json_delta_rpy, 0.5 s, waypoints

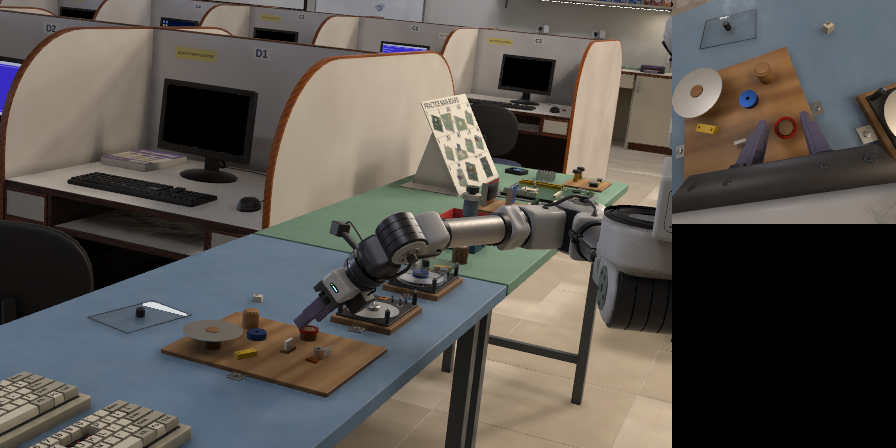R 748 -106 47, 66 -14 -74, -21 -98 0, 44. Camera 241 1366 578, 30 -93 -23, -94 -33 8

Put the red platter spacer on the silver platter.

{"arm": {"position": {"x": 1.4, "y": 0.3, "z": -8.0}, "rotation": {"roll": 0.1, "pitch": -0.1, "yaw": 0.1}, "grip": 0.26}}
